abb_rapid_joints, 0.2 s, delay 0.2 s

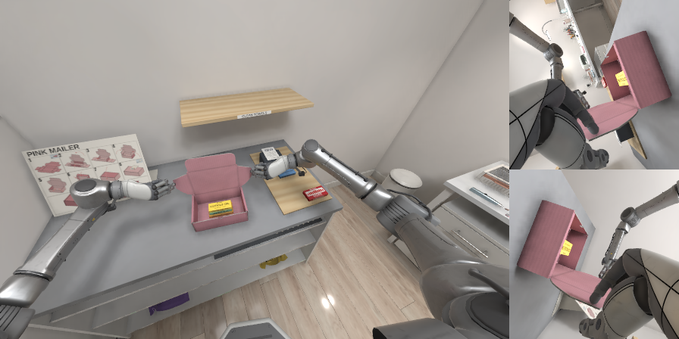R joints 40 42 -34 90 118 -55 -141, 691 -82 173, 64 68 -35, -73 69 0, 13, tips 15 30 135, 16 71 136, 7 47 80, -11 43 71. L joints 19 47 -15 78 -57 66 18, 646 282 173, 79 -51 -35, 54 84 0, 13, tips 15 -30 134, 17 -71 135, 7 -47 80, -11 -43 71. Torso joints 777. Base. Head -7 42. Camera 138 -9 682, 73 -9 -68, -12 -99 0
T_ROB_R: MoveAbsJ [40.3,41.8,-33.9,89.9,118.0,-55.1,-141.3], vmax, fine, tool0;
T_ROB_R: g_MoveTo 13.1;
T_ROB_R: Set_thumb [15.1,30.0,134.8];
T_ROB_R: Set_index [16.2,71.3,135.6];
T_ROB_R: Set_middle [6.9,47.3,80.1];
T_ROB_R: Set_ring [-10.9,43.5,71.2];
T_ROB_L: MoveAbsJ [19.0,47.1,-15.2,77.6,-57.2,65.7,18.1], vmax, fine, tool0;
T_ROB_L: g_MoveTo 12.6;
T_ROB_L: Set_thumb [15.2,-30.3,134.1];
T_ROB_L: Set_index [16.7,-71.1,135.0];
T_ROB_L: Set_middle [6.6,-47.3,80.5];
T_ROB_L: Set_ring [-10.9,-43.3,71.4];
Set_torso [777.5];
Set_base [0.0,0.0,0.0];
Set_head [-6.9,42.3];

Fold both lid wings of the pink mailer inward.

T_ROB_R: MoveAbsJ [40.1,42.7,-41.7,100.2,105.3,-37.2,-125.7], vmax, fine, tool0;
T_ROB_R: Set_thumb [14.9,29.4,134.8];
T_ROB_R: Set_index [16.7,71.6,135.4];
T_ROB_R: Set_middle [6.8,47.5,80.1];
T_ROB_R: Set_ring [-10.8,43.6,71.0];
T_ROB_L: MoveAbsJ [16.8,45.5,-16.7,86.5,-63.8,51.3,27.5], vmax, fine, tool0;
T_ROB_L: g_MoveTo 12.9;
T_ROB_L: Set_thumb [15.3,-30.3,134.2];
T_ROB_L: Set_index [16.4,-71.6,135.0];
T_ROB_L: Set_middle [6.4,-47.2,80.4];
T_ROB_L: Set_ring [-10.8,-43.4,71.3];
Set_head [-6.7,42.4];
